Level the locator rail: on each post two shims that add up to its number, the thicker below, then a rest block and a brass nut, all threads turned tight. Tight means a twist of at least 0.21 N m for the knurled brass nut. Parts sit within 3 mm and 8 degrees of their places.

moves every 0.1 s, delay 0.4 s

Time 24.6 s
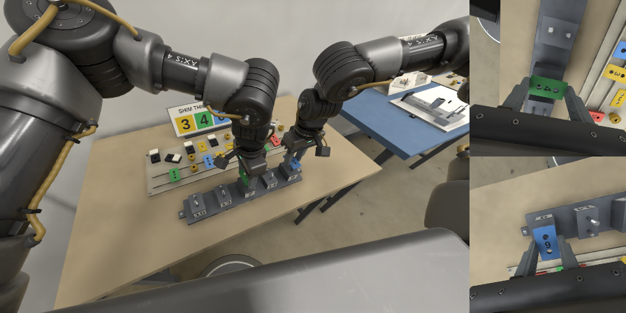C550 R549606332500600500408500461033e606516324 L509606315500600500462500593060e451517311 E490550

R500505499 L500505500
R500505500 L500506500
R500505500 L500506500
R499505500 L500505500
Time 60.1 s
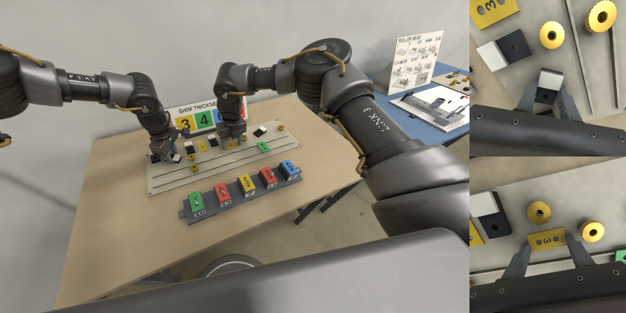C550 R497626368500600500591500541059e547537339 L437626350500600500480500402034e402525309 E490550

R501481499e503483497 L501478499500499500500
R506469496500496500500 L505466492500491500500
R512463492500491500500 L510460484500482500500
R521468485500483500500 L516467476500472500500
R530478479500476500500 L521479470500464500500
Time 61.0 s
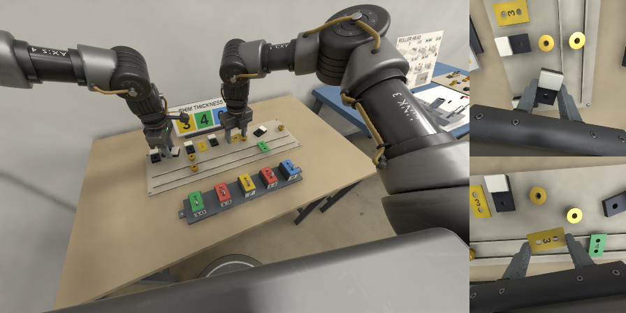C550 R505610363500600501579499561059e559523337 L444609341500600501519501402034e400515304 E490550

R537489475500470499500 L521489467499459500500e507494500
R537490476499470499500 L522490467499459500500e510493501
R537492476499470500500 L522492467500460500500e512493502
R537494475499470500500 L522493467500460500500e515493503
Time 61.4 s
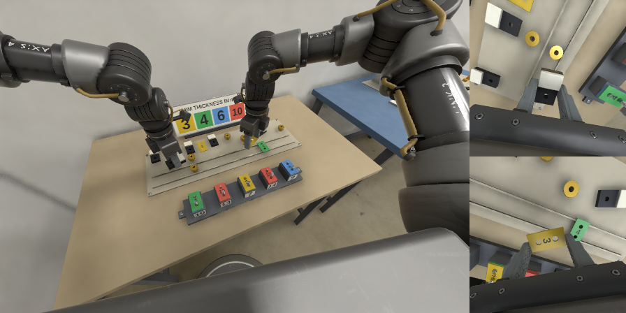C550 R520605352499600501546500589059e577516334 L453604327500600501570501429034e400513303 E490550

R537497474500470499500 L522495467500459499500e517494503
R536499475500470499500 L521498467499460499500e519495503
R530502480499475500500 L517502472499466500500
R523505484499481500500 L514504478499473500500
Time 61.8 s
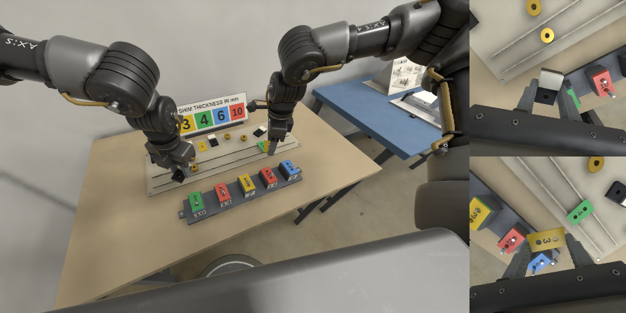C550 R534602343499600500509500600059e589513330 L461601315500600501596500473034e403510304 E490550

R514508491500488500500 L510507487500483500500
R507508495500494499500 L505509493500490500500
R502505498 L501506497
R500502500
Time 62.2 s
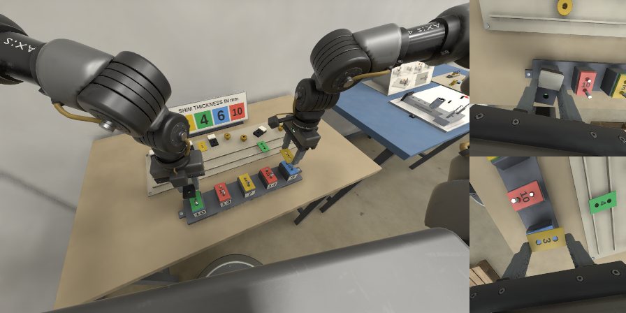C550 R549602333499600500467500594059e606512323 L469601302500600500596500529034e412508306 E490550

hold
L500499499
hold
R500501500500500501500 L500501500500499500500
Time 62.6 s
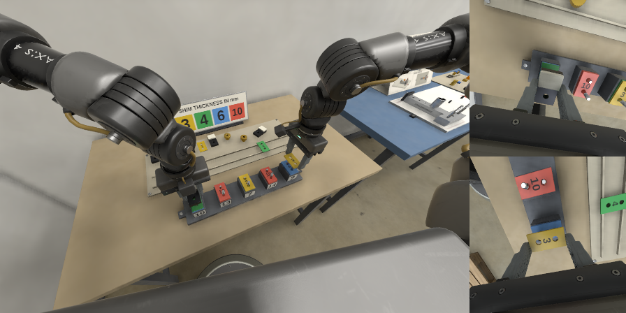C551 R551605332500600500462500593059e607514322 L471604299500600500593500538034e415510307 E490550

R500503501 L499503500
R500504500 L499504500
R500505500 L500504500
R499505500 L500505500
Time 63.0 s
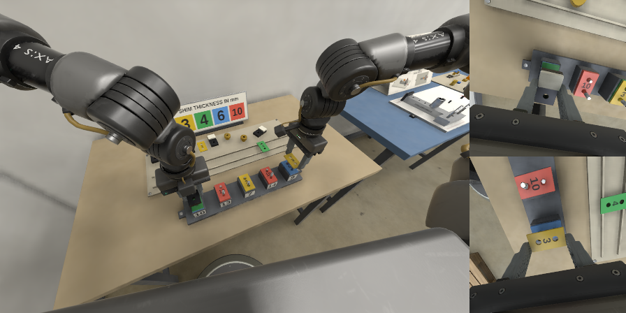C550 R551605332500600500462500593059e608514322 L471604299500600500592500538034e415510307 E490550

R499505500 L500505500
R500505500 L500505500
R500505500 L500505500
R500505500 L500505500
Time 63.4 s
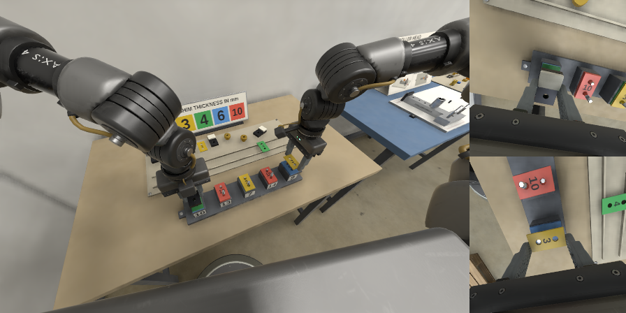C550 R551607332499600500462500593059e608516323 L470606299500600500592500539034e415512308 E490550

R500505500 L500505499
R500505500 L500505499
R500505499 L500504500
R500505499 L500505500
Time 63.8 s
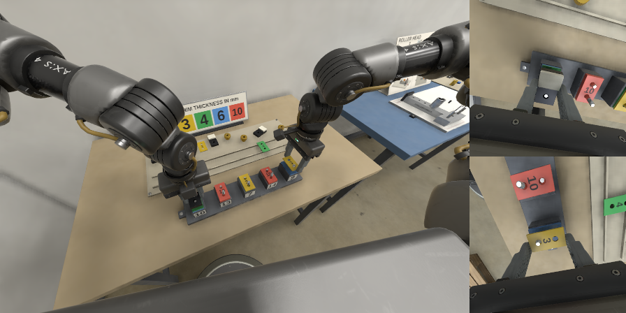C550 R551609332499600500462500593059e607517324 L470608300500600500592500539034e416514309 E490550

R500505500 L500507500
R500505501e498500501
R500499500e500500500 L500499500
R500496500e502499499
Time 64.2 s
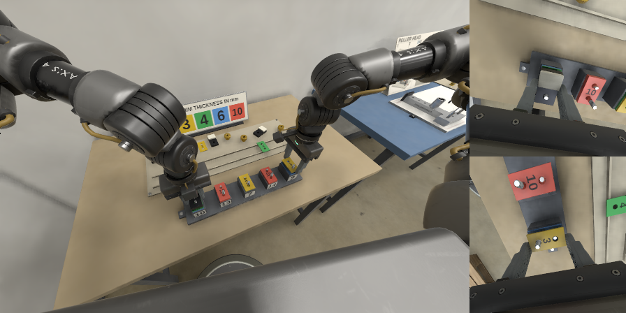C550 R551611332499600500462500593059e607519325 L470610300500600500592500538034e416515310 E490550

hold
hold
hold
L500499501
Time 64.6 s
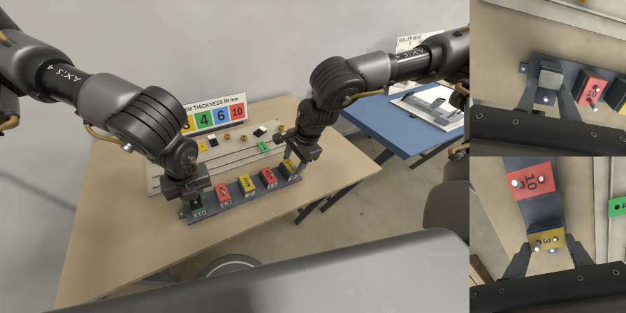C551 R551612332499600500462500593059e607519325 L470610299500600500592500538034e416515310 E490550

L500498500
R500501500 L500497500
R500503500 L500496500501500500500
R500504500 L500497501505500502500
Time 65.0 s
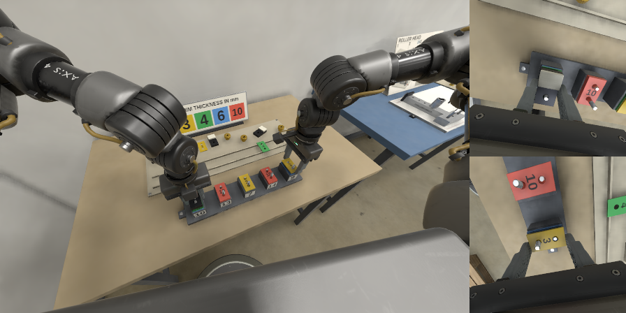C550 R551612332499600500462500593059e607519325 L470610299500600500592500538034e416515310 E490550

R500503500 L500499501507500503500
L500501501
L500503501
L499504500500500500500
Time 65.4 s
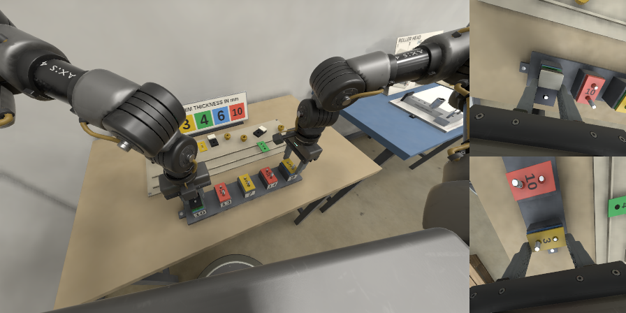C550 R551613332500600500462500593059e607520325 L471609300499600503592500539034e418514310 E490550

L499504500
L499505500
L499507500
hold
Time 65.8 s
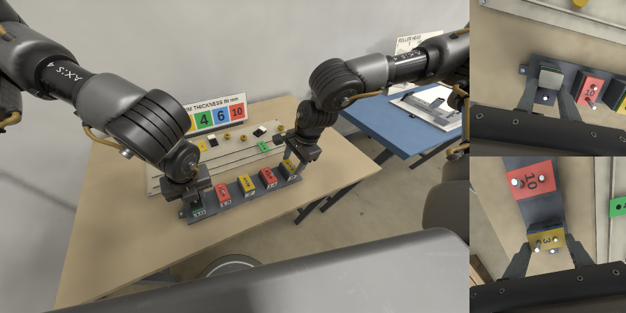C550 R551613332499600500462500593059e607520325 L471610300497600507592500538034e420514310 E490550

hold
hold
R500501500500499500510 L500500501500500500510
R500501500500499500509 L500500501500500500508
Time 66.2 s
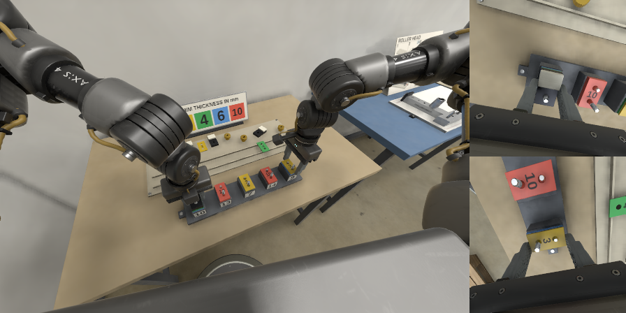C550 R551613332500600500462500593059e607520325 L471612300497600507592500538034e421515311 E490550

R500500500500500500500
hold
R500497500 L500496499
R500487499 L500486499
R499476501 L499476503
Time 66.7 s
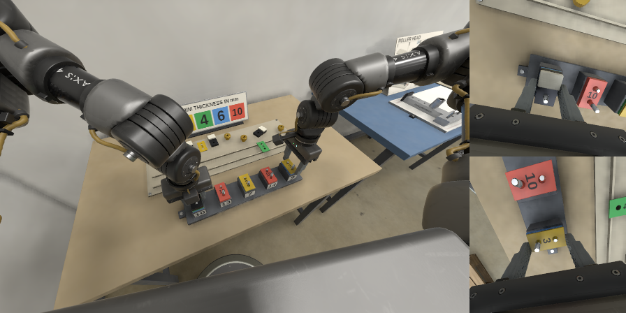C550 R551613332500600500461500592069e607520326 L471612300497600507592500538043e421515311 E490550

R497467507500499500500 L496470512
R493467518500497500500 L492472524
R488482532500494500500 L488486538499500499500e479496492
R484499543500492500500 L486502548498499499500e485500496
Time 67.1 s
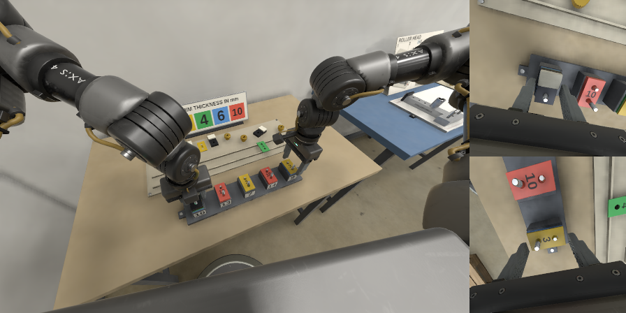C551 R551610332499600500462500592068e608517324 L470608300497600507592500538042e419511309 E490550

R483509548500492499500 L485510552498499499500e492503499
R484512548500492499500 L485511552e495507502
R484513546501492500500 L486512549499500500500
R483513546501492500500e465509515 L485513549499499499500
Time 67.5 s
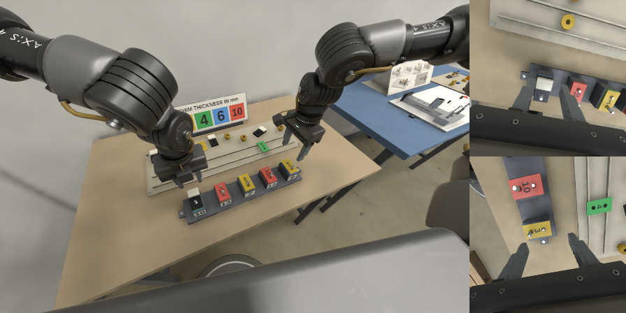C550 R547600343499600500456500590068e602513325 L467600313498600506592500539042e411508306 E490550

R483514546501492500500e462509514 L485514550499499499500
R483515547501491500500e460513514 L485514550
R484516547501491500500e457515513 L486514550499500500500
R485516543501492500500 L488514547e517522512
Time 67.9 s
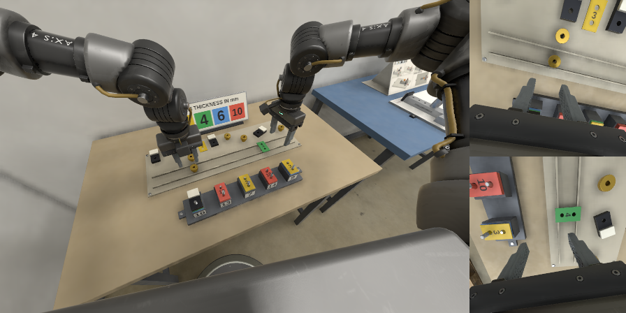C550 R541603360500600499447501585068e592516330 L461604331498600503592500539042e410510306 E490550

R488517534501494500500 L490516538500499500500e516522511
R491518524501496500500 L492518526
R495516513 L496516514500500500500
R499512505 L499513506
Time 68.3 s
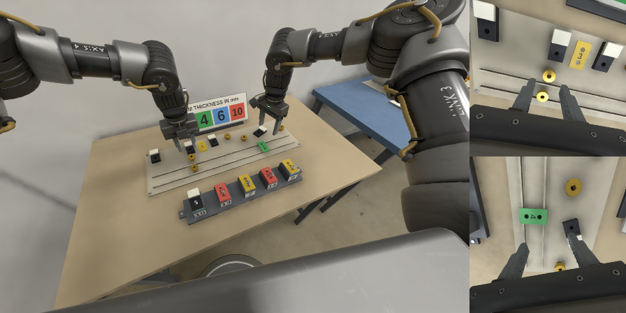C550 R533610381500600499436501577068e570522337 L454610355499600500592500540042e416520312 E490550

R500506502
hold
hold
hold
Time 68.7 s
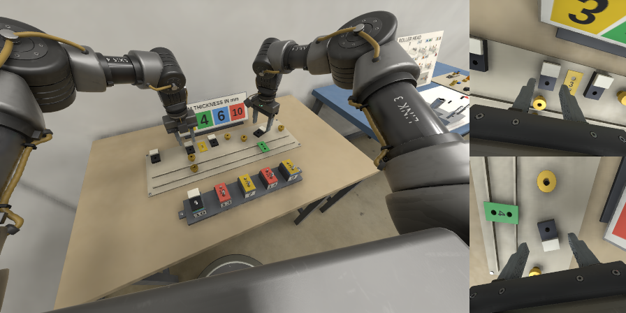C551 R530617390500600499432500573068e562529339 L451617364500600499591500541042e421527314 E490550

R500505500500500500474 L500505500
R500510499 L500511501501499500500
R500515499e503515503 L499516501
R500516500 L499517500
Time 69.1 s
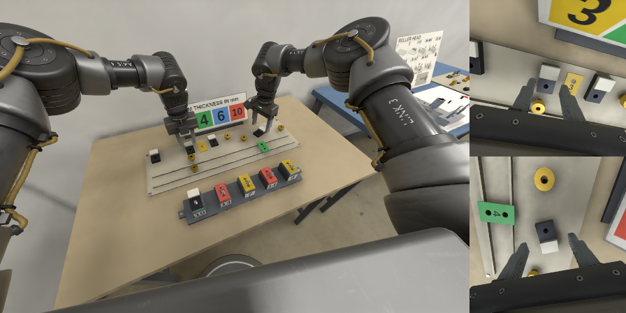C550 R530618391500600500432500573068e561529339 L451618365500600500591500541042e420527315 E490550

R501514500 L500513500
R500508500 L501508499
L500503499
hold
